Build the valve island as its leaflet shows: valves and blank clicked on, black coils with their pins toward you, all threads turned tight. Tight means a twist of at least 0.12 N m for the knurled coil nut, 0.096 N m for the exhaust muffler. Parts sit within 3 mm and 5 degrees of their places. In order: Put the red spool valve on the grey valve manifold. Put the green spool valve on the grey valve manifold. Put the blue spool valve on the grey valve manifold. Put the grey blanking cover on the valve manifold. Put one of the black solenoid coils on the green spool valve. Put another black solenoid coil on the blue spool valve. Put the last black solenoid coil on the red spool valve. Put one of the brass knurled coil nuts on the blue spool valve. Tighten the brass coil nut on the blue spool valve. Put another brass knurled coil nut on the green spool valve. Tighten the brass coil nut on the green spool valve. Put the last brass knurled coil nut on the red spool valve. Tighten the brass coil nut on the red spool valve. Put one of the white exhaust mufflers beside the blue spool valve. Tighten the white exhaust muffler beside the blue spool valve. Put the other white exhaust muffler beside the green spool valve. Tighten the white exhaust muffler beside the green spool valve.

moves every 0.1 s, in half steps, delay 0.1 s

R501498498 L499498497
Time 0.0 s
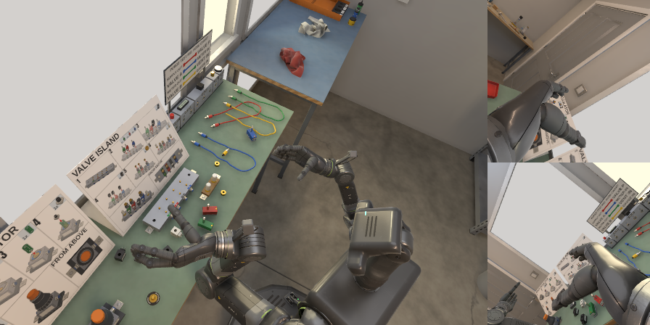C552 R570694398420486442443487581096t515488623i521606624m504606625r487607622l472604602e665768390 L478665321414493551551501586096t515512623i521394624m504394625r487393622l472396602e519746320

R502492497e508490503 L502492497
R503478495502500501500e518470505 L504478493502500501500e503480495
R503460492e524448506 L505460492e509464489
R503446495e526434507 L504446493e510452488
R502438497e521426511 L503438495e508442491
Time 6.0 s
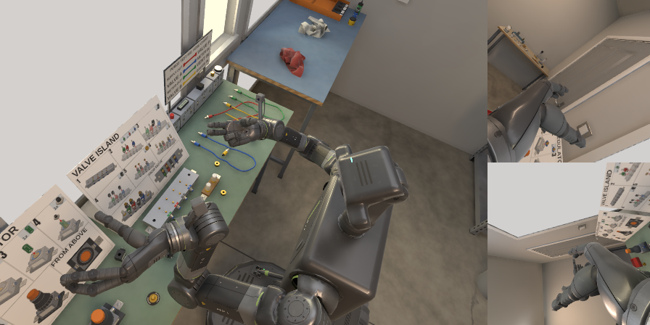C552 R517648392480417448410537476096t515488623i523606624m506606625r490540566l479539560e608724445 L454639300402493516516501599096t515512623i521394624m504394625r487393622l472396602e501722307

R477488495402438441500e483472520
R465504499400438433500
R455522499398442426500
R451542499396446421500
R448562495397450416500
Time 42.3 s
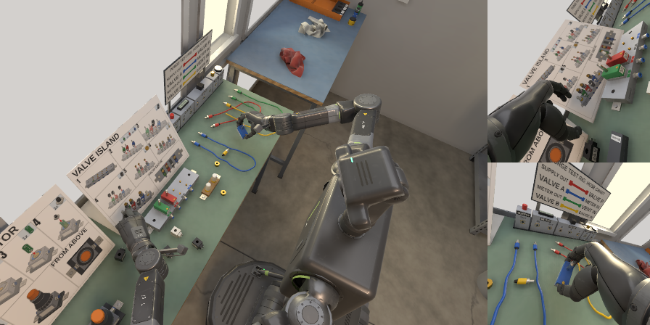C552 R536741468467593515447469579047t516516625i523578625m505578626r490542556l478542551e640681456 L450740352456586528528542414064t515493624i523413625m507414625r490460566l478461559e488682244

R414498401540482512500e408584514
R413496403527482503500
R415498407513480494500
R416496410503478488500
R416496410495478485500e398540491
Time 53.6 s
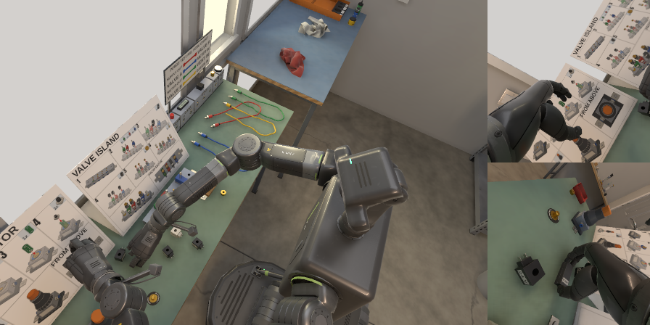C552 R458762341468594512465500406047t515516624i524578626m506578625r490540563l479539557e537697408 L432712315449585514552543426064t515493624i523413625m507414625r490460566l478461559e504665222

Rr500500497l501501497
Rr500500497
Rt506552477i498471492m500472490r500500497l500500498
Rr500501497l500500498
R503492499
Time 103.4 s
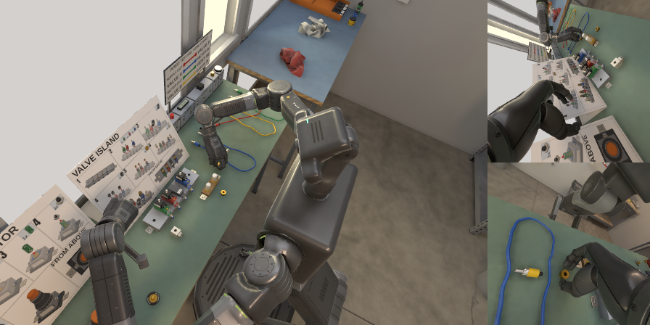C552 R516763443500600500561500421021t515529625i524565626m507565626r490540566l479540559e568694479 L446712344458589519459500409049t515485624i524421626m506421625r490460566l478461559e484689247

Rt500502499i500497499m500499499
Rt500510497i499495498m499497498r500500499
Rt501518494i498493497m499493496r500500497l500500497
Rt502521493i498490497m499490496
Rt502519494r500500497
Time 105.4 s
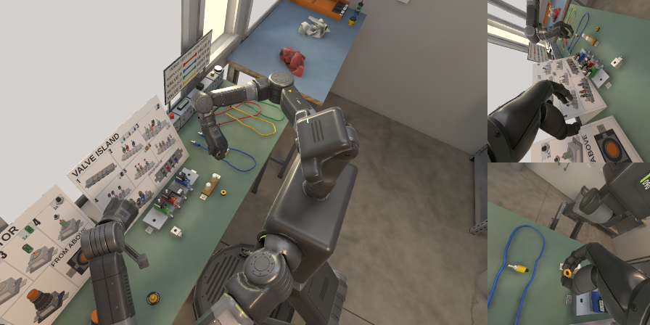C552 R509737436485599505577515438012t515534624i524560625m506562625r490543556l478542551e564683479 L446712345458589519459500409049t515485624i524421626m506421625r490460566l478461559e484689247

R450460449522442533500
R438476441522432521500
R430486435519428503500e383476434
R429494437515430484500e376458415
R433496445508436469500e380444398
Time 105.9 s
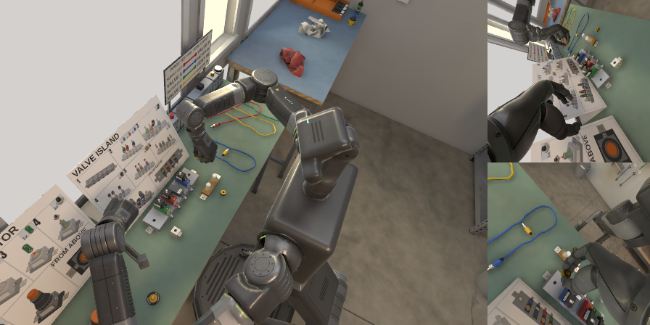C552 R494733423474596506596527488012t515534624i524560625m506562625r490543556l478542551e541676467 L446713344458589519459500409049t515485624i524421626m506421625r490460566l478461559e484689247

R438496453502442461500e392448387
R447500461498450463500e410472389
R458508466497456472500
R471516474496468483500
R487524487499482494500
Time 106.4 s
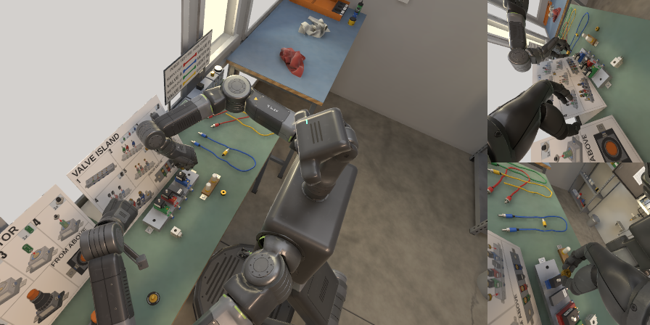C552 R481736413500600500595500530012t515534624i524560625m506562625r490543556l478542551e521671443 L446713344458589519459500409049t515485624i524421626m506421625r490460566l478461559e484689247

R498522499
hold
R503502502
Rt501517494i498490496
hold
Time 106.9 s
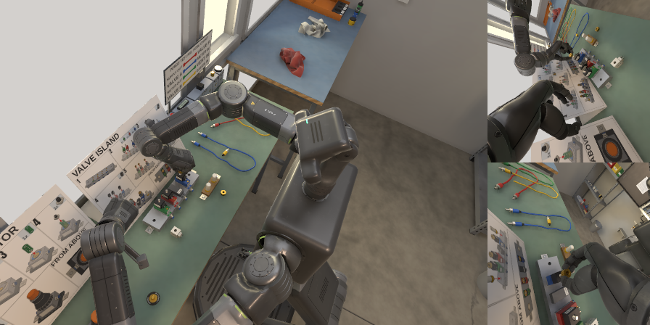C552 R481738413500600500595500531012t515534624i523559625m506561625r490543556l478542551e520673442 L446712344458589519459500409049t515485624i524421626m506421625r490460566l478461559e484689247

hold
hold
hold
Rt500512497i499494498m500493498
hold
R502506501t501512496
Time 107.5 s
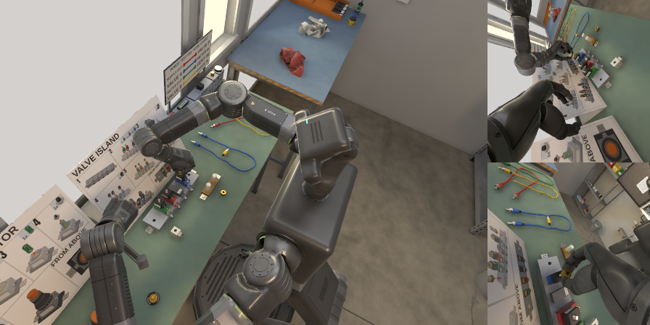C552 R481738413500600500595500531012t514533624i523559625m506562625r490543556l478542551e520673442 L446712344458589519459500409049t515485624i524421626m506421625r490460566l478461559e484689247

R501512503497502501500
R501516503
R501514503
hold
Rt502513496m499492497
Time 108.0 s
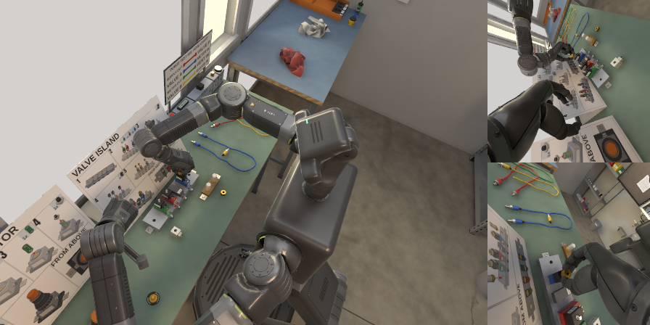C552 R481741413500600499595501530012t514533624i523559625m506562626r490543556l478542551e520675442 L446712344458589519459500409049t515485624i524421626m506421625r490460566l478461559e484689247

R502498501t502515495i499493497m499491496
Rt502517494i499492497m499490495
Rt503518494i499491497m500490495
hold
R502498501
R502498501500514500500
R502498501500536500500
R503500502500566500500e510512518
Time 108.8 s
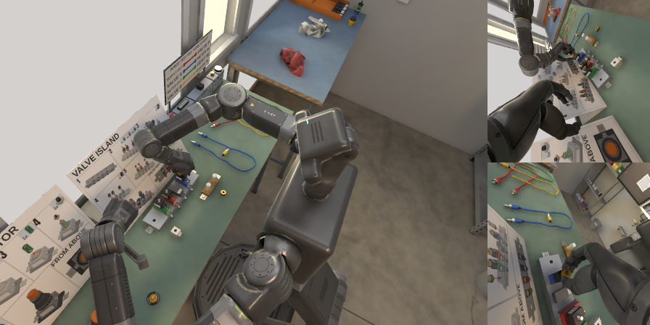C552 R481742413500600499598500520011t514534624i524559625m506561625r490543556l478542551e520676442 L446712344458589519459500409049t515485624i524421626m506421625r490460566l478461559e484689247

R503500502501594503500
R504498500501610503500e532512550
R504498500499616502500
R504500500498616499500e554506568
R504500500498618499500
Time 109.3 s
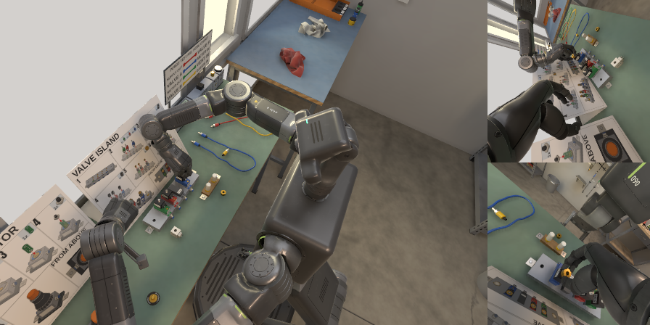C552 R481742413499600501583502444011t514534624i524558625m506561625r490543556l478542551e529679455 L446712344458589519459500409049t515485624i524421626m506421625r490460566l478461559e484689247

R504498500499620502500e573498578
R504498498499618502500
R504498498499618502500e581482567
R503498499499618502500
R504498498499608502500t504518494e562460540
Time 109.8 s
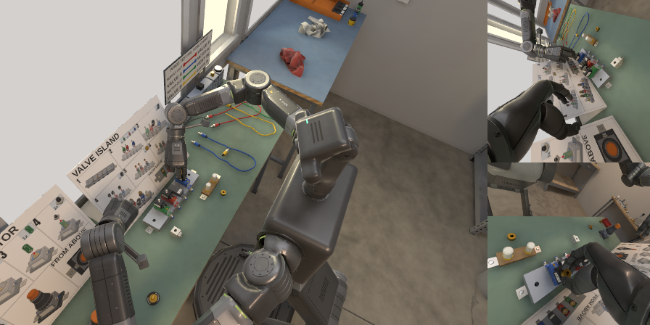C552 R481742413500600502496502400011t514534624i524558625m506561625r490543556l478542551e548676472 L446712344458589519459500409049t515485624i524421626m506421625r490460566l478461559e484689247

R503498499499590502500e542446523
R501498498499576502500
R501498498499568502500e508428495
R501498498499560502500i497491496
R501498498500554500500e486428477
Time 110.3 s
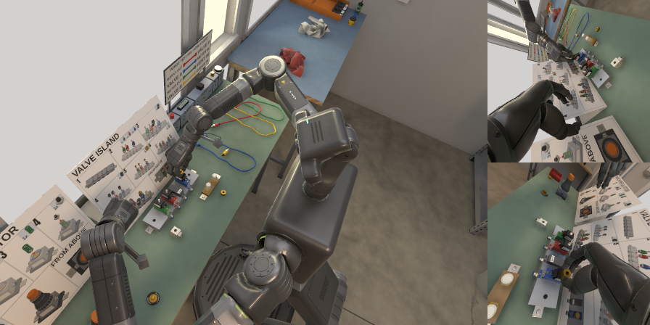C552 R481742413500600502427501431011t515533624i524558625m506561624r490543556l478542551e553660473 L446712344458589519459500409049t515485624i524421626m506421625r490460566l478461559e484689247

R503498499500550500500
R503498499500550500500
R503500499500558500500
R501498498500572500500
R500498500499586502500e476538494 Le500502500
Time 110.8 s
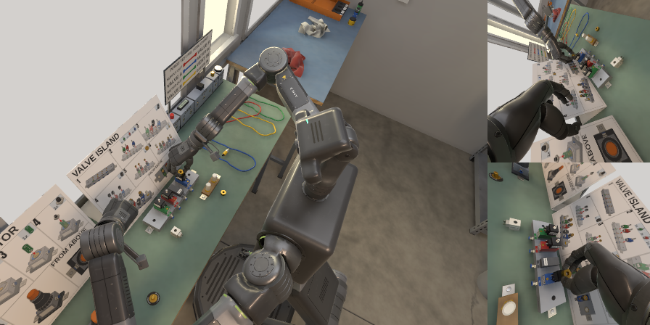C552 R482742412501600501406502467011t514533624i523558624m506561624r490543556l478542551e552659472 L446712344458589519459500409049t515485624i524421626m506421625r490460566l478461559e484689247

R500498500499600502500
R498498499500610500500e435524460
R498498499500616500500
R500498500503618499500e416518431
R499498502503618499500t505519493m500492497
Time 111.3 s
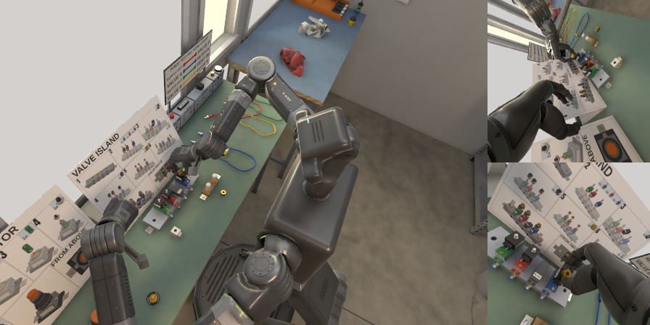C552 R481742412501600499415501552011t514533624i523558624m506561624r490543556l478542551e537666462 L446712344458589519459500409049t515485624i524421626m506421625r490460566l478461559e484689247

R499498502501620498500e430526428
R499498502501620498500e440520430
R501498503501618498500t505516494i499493497m500493497e450510434
R501496503501602498500t502507498i499497499m500497499
R502496501501580498500t500499500i500501500m500500499e474498459
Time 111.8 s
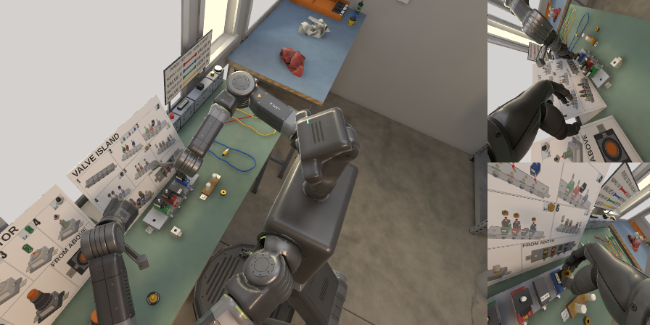C552 R481742412500600499498501600012t514533624i523558624m506561625r490543556l478542551e523670447 L446712344458589519459500409049t515485624i524421626m506421625r490460566l478461559e484689247

R502496501500538500500t500499500i500501500m500501500e486480474
R503494499500494500500t501498500i500502500m500501500
R506492499498444499500t501498500i500502500m500502500
R507494500498408499500i500502500
R507496500500388500500
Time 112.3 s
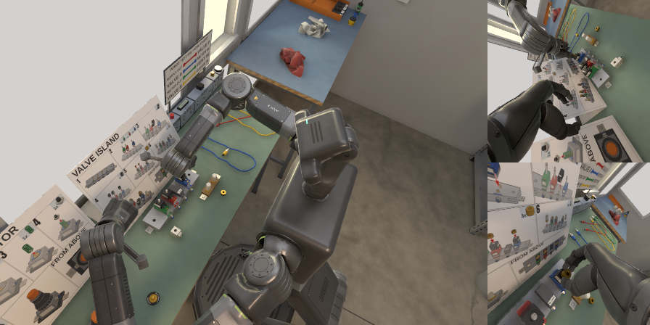C552 R481741412500600499489501599018t514530624i523561624m506564625r490543556l478542551e524665448 L446713344458589519459500409049t515485624i524421626m506421625r490460566l478461559e484689247

R506498502500382500500t500499500i500501500r500499502l500499501
R504498500500382500500t500499500i500502500r500498503
R503498502500384500500l500499501e570476569
R503496502499382502500i500502501r500498503l501499505
R503496502499382502500t501499500i500502501m500501500r500500506e583480563
